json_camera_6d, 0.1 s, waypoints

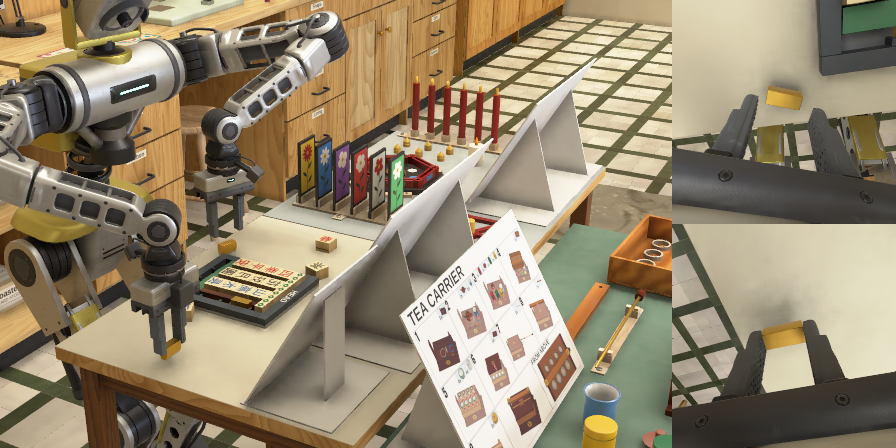R -268 188 1654, 0 91 41, 54 -34 77, 35. L -218 6 2033, 0 92 40, -78 25 -58, 47. Base. Camera 879, 0 -92 -40
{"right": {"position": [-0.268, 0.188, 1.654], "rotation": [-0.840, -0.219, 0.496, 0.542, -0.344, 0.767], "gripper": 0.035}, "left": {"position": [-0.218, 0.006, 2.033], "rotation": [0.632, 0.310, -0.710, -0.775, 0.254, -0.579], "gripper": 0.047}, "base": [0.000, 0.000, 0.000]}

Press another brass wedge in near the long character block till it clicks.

{"right": {"position": [-0.256, 0.130, 1.685], "rotation": [-0.564, -0.336, 0.754, 0.826, -0.233, 0.514], "gripper": 0.028}, "left": {"position": [-0.218, 0.006, 2.032], "rotation": [0.629, 0.310, -0.712, -0.777, 0.252, -0.577], "gripper": 0.047}, "base": [0.000, 0.000, -0.001]}
